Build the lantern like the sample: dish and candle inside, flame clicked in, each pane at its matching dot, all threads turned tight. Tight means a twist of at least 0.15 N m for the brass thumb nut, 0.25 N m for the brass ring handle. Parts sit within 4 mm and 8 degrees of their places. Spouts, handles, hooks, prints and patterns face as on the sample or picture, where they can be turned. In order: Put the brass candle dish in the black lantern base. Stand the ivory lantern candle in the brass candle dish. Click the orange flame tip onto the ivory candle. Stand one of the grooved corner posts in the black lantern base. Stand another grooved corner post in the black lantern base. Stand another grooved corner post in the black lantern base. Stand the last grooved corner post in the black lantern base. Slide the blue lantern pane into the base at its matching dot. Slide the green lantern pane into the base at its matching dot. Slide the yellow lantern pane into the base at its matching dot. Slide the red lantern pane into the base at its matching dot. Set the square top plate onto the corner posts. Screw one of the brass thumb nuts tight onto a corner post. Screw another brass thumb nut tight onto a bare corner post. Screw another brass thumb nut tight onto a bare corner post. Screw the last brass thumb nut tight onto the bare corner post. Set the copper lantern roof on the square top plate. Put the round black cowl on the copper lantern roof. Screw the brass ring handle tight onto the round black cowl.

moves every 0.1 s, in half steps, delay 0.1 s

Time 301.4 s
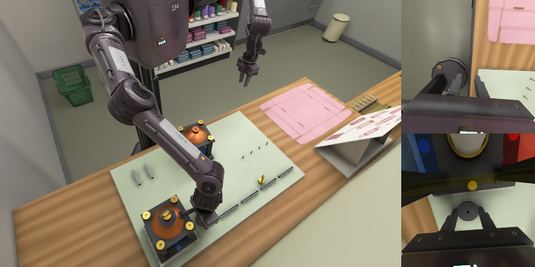C551 R513698305500600501448499586049e461589344 L565664465500600500551500414029e563568534

R497498503
hold
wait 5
R496496504
hold
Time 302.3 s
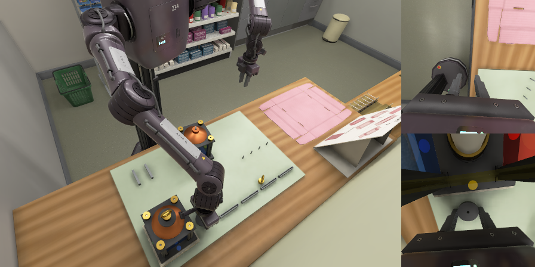C551 R513698305500600501448499586049e461589345 L565664465500600500551500414029e563568534

hold
hold
R496480504
R496458513
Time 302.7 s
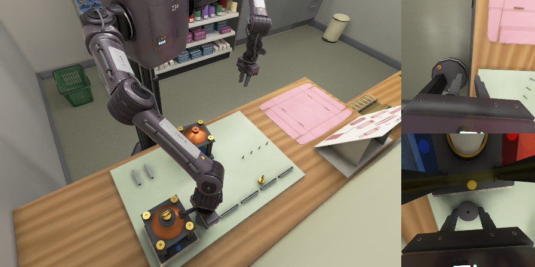C551 R513698306500600501448499585049e461589344 L565664465500600500551500414029e563568534

R493436533
R489426557
R488428575
R488434586
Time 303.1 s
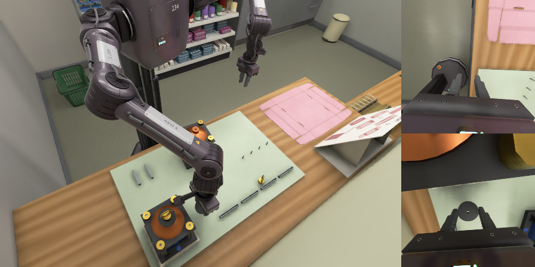C551 R512684314500600500448500586049e452579339 L565664465500600500551500414029e563568534

R489438591
R488440592
R488440592
R488440592
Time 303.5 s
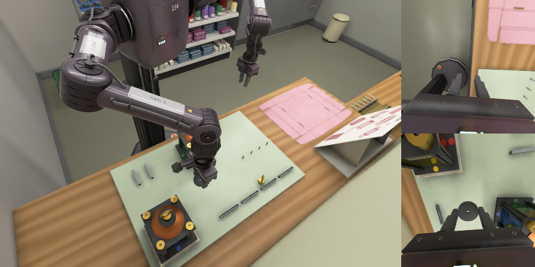C551 R510670334500600500448500586049e442571337 L565664466500600500551500414029e563568534

R488440592
R488440592e504456507
R488440592e511448511
R488442592e514448514
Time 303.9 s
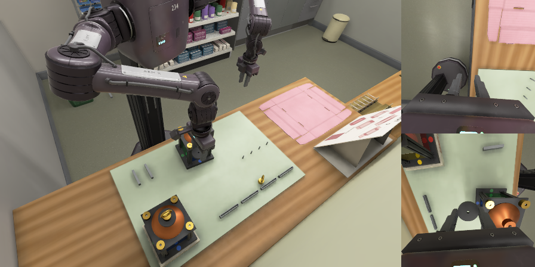C551 R507656354500600500448500586049e439564337 L565664465500600500551500414029e563567534

R488444592e516450515
R488450589e520446520
R488476575e526466517
R492502554e527492510
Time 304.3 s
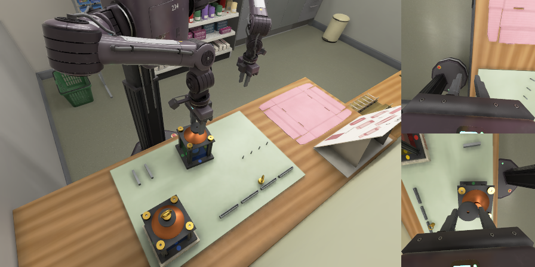C551 R505645374500600500448500586049e443552341 L565664466500600500551500414029e563567534

R496516527
R497518506
R497516500
R497512500
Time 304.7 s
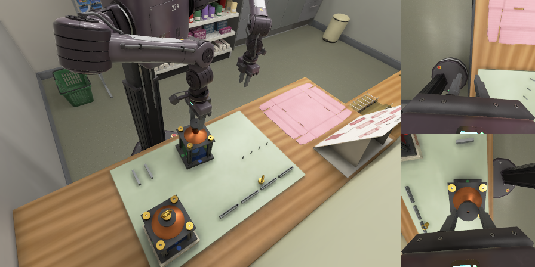C551 R505649380500600501448499586049e447552342 L565664466500600500551500414029e563567534

hold
R497500500
hold
hold
hold
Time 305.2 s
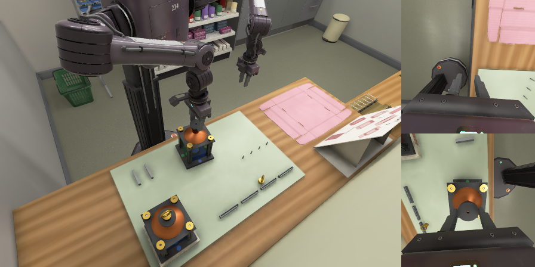C551 R505650380500600501448499586049e447552342 L565664466500600500551500414029e563567534

hold
hold
R496500499
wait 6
R497500500
R499504499499500499500
